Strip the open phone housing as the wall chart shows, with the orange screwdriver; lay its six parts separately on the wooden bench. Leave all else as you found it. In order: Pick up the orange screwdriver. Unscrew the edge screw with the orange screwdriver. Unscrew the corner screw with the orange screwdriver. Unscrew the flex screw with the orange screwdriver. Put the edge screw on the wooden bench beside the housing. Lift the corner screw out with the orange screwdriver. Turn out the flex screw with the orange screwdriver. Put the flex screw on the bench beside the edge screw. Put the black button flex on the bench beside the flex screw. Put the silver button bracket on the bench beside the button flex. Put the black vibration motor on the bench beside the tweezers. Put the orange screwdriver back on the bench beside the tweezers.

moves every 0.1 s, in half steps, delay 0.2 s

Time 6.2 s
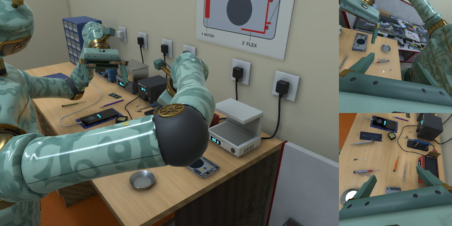C527 R491598444468576556559470575110e501557340 L450578448527553419411482458110e398607514

R496512524481536515500
R497510520483532511500
R497508518487528509500
R499506514488522507500
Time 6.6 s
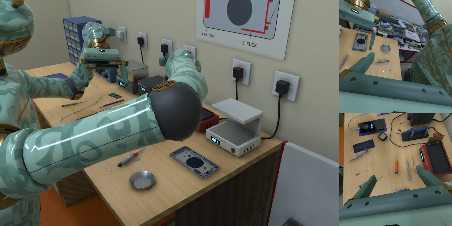C527 R490601450472581552581491559110e499551349 L450578448527553419411482458110e398607514

R500504508492516504500
R500502506494512504500
hold
hold
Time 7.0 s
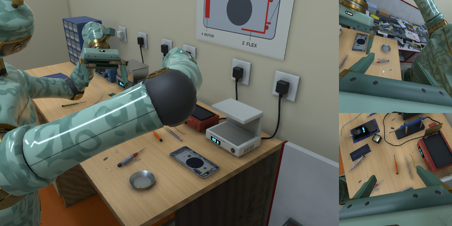C527 R490602453475584549589499546110e497547354 L450578448527553419411482458110e398607514

R498500500
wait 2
R493514510500500500484
R487530523500502500460
R476554540500502500460
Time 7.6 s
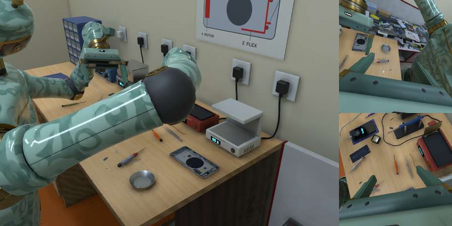C527 R489602453475584549589500545110e497547355 L450578448527553419411482458110e398607514

R471570550500500498460
R469580550500500498463
R475578542500500500490
R486564525
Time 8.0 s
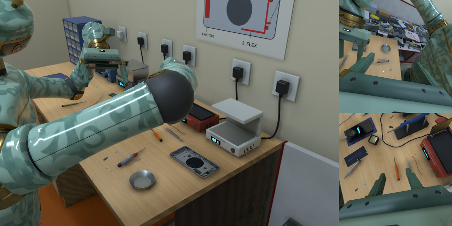C527 R485613461476584548590500544040e497551363 L450578448527553420411482458110e398607514

R495548508
R500526500
hold
hold
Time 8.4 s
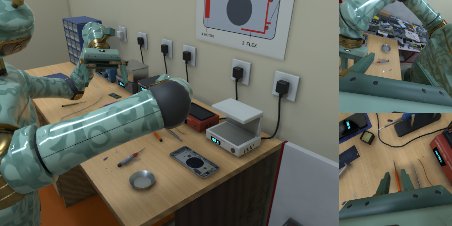C527 R482626467475584548590501545030e496559371 L450578448527553419411482458110e398607514

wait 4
R500502500
R500506500
R498510500
R498510500
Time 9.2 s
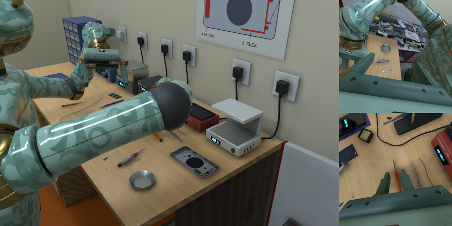C527 R482628467476584549590500544030e496559371 L450578448527553419411482458110e398607514

R498510500
R500512500
R500512500
R500510500
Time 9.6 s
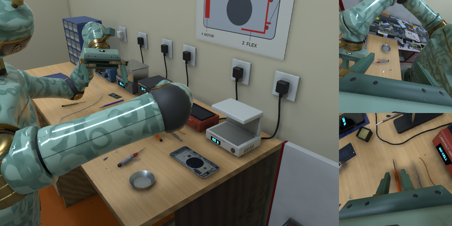C527 R482630467476584549590500544030e496561371 L450578448527553419411482458110e398607514

R498510500
R498510500
R500500500
hold
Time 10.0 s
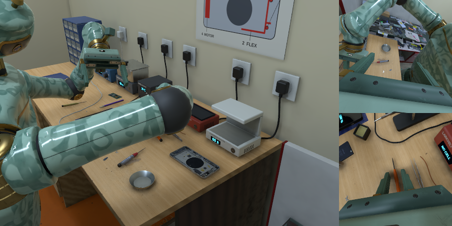C527 R482632467476584549590500544030e496562372 L450578448527553419411482458110e398607514

hold
hold
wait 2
R500500500500500500470
hold
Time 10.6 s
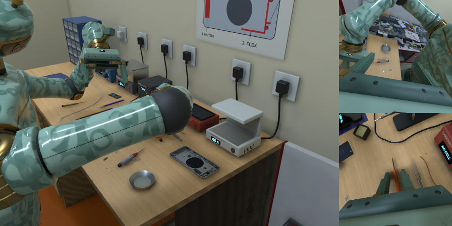C527 R482632467476584549590500544030e496562372 L450578448527553419411482458110e398607514

R498500500
hold
hold
hold
R500482500 L496502504521516477493
